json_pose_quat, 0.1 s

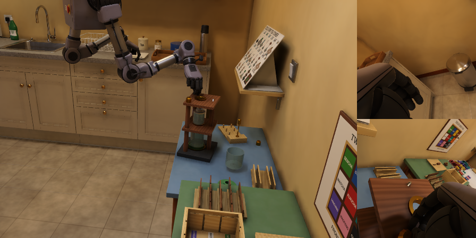R 428 -390 304, 1 -1 -100, -11 -99 1, 0, tips 13 48 119, 22 62 124, 5 54 122, -12 42 57, -28 40 52. L 346 283 320, 2 5 -100, -100 2 -2, 31, tips 15 -24 125, 23 -70 125, 5 -69 125, -11 -40 66, -27 -37 59. Base. Camera -352 -1622 792, 45 80 -40, 88 -47 5
{"right": {"position": [0.428, -0.390, 0.304], "rotation": [0.003, 0.998, -0.057, 0.005], "gripper": 0.000, "thumb": [0.013, 0.048, 0.119], "index": [0.022, 0.062, 0.124], "middle": [0.005, 0.054, 0.122], "ring": [-0.012, 0.042, 0.057], "little": [-0.028, 0.040, 0.052]}, "left": {"position": [0.346, 0.283, 0.320], "rotation": [0.026, -0.700, 0.714, 0.010], "gripper": 0.031, "thumb": [0.015, -0.024, 0.125], "index": [0.023, -0.070, 0.125], "middle": [0.005, -0.069, 0.125], "ring": [-0.011, -0.040, 0.066], "little": [-0.027, -0.037, 0.059]}, "base": [0.000, 0.000, 0.000]}

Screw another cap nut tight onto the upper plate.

{"right": {"position": [0.431, -0.386, 0.304], "rotation": [-0.001, 0.998, -0.063, 0.002], "gripper": 0.015, "thumb": [0.011, 0.032, 0.122], "index": [0.022, 0.066, 0.125], "middle": [0.005, 0.057, 0.122], "ring": [-0.012, 0.042, 0.058], "little": [-0.028, 0.039, 0.053]}, "left": {"position": [0.346, 0.284, 0.320], "index": [0.023, -0.069, 0.125], "ring": [-0.012, -0.041, 0.065], "little": [-0.027, -0.037, 0.058]}}
